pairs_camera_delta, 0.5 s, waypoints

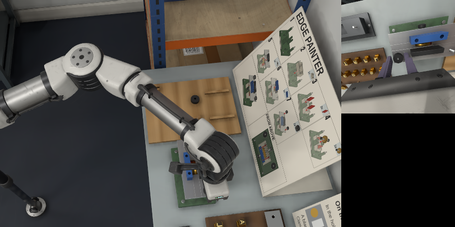R 95 188 969, 0 50 87, -20 -85 49, 33. Base. Camera 1017, -1 -49 -87

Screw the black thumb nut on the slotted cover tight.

position x=+0 y=+0 z=+0 rotation rx=-0.3 ry=-34.5 rz=-60.7 | base forward=+0 left=+0 turn_left=+0.0
